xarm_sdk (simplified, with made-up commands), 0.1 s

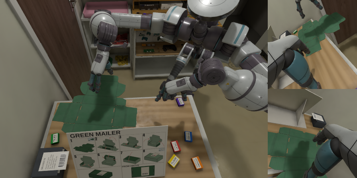R 739 -299 189, 0 0 -100, 100 9 0, 119, tips 21 -14 152, 30 130 154, 6 130 154. L 629 53 168, -1 0 -100, -58 82 0, 85, tips 21 14 152, 22 -129 153, 9 -54 93. Base. Camera 1099 132 818, -51 -33 -79, -55 83 1
right.set_servo_cartesian([739.3, -298.7, 188.6, -179.8, 0.1, 95.2])
right.set_gripper_position(850)
right.move_thumb(21.4, -13.7, 151.9)
right.move_index(29.9, 129.7, 153.6)
right.move_middle(5.8, 130.3, 154.5)
left.set_servo_cartesian([629.2, 53.2, 167.8, 179.8, -0.2, -144.7])
left.set_gripper_position(608)
left.move_thumb(21.0, 13.7, 151.8)
left.move_index(21.7, -129.3, 152.8)
left.move_middle(8.8, -54.3, 92.8)
base.move(0.0, 0.0, 0.0)

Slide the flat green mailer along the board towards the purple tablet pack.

right.set_servo_cartesian([739.2, -298.4, 188.9, -179.8, 0.1, 95.2])
right.move_thumb(21.2, -13.5, 151.9)
right.move_index(30.0, 129.5, 153.6)
right.move_middle(5.7, 130.2, 154.5)
left.set_servo_cartesian([629.2, 53.5, 167.8, 179.7, -0.2, -144.7])
left.move_thumb(21.1, 13.2, 151.9)
left.move_index(21.5, -129.0, 152.9)
left.move_middle(8.8, -54.3, 92.7)
base.move(6.2, -28.7, 2.2)
